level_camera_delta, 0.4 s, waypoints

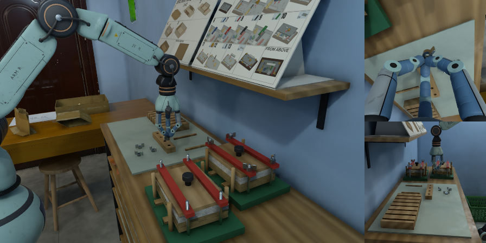R -66 375 895, -3 100 -2, -90 -2 43, 1, tips 0 -10 146, 7 4 145, -7 4 145. Base. Camera 513, -1 35 94, 100 4 0

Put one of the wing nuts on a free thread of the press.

R558479397501519497499t500513493i496492496m504493496 B500500500
